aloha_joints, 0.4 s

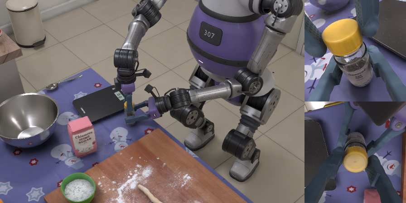R joints 76 -11 -58 28 -128 93 68, 638 -12 100, 1 -1 -100, 56 83 0, 35. L joints 23 -4 -19 77 -137 39 -43, 638 -12 41, 67 -66 -34, -71 -71 -1, 37. Torso joints 159. Camera 1427 929 1184, -52 -54 -66, -70 71 -3
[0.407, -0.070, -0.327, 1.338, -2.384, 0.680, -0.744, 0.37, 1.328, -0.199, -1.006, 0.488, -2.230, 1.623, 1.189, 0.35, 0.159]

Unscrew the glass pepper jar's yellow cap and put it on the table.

[0.412, -0.070, -0.324, 1.329, -2.374, 0.681, -0.743, 0.25, 1.346, -0.184, -1.084, 0.492, -2.139, 1.608, 0.339, 0.25, 0.159]
